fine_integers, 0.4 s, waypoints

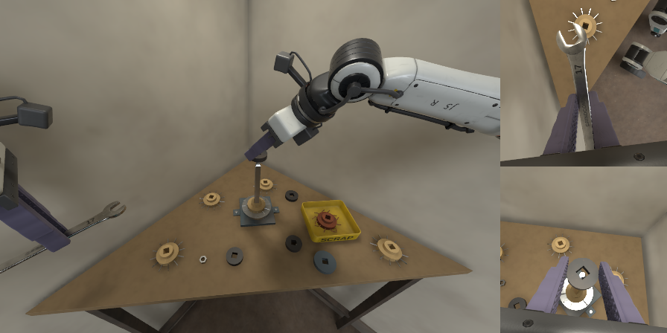R 526 -82 249, 48 40 -78, 64 -77 0, 45. L 359 290 221, 0 0 -100, -80 -60 0, 17. Base. Camera 154 -12 507, 77 -11 -64, -14 -99 0
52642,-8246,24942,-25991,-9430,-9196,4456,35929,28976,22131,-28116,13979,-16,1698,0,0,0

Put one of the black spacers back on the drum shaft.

52653,-8211,13776,-25933,-9528,-9181,3458,35931,28970,22192,-28115,13978,-17,0,0,-2,-1
